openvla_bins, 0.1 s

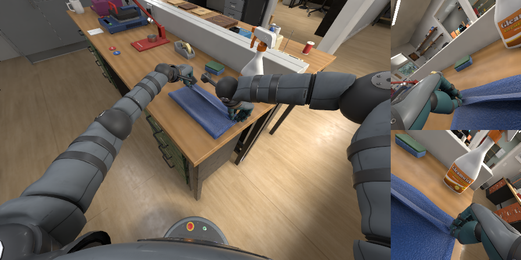R 153 -56 579, -1 59 81, 77 -52 38, 0, tips 14 41 124, 21 52 126, 2 52 125, -13 47 121, -27 49 110. L -29 -228 701, 14 30 94, -39 89 -23, 0, tips 15 -40 125, 23 -53 126, 3 -51 125, -12 -46 122, -27 -48 110. Camera 462, 0 -59 -81

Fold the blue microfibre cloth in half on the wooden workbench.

128 128 128 128 128 128 0 128 128 128 128 128 128 128 128 128 128 128 128 128 128 128 128 128 127 128 128 128 0 128 128 128 128 128 128 128 128 128 128 128 128 128 128 128
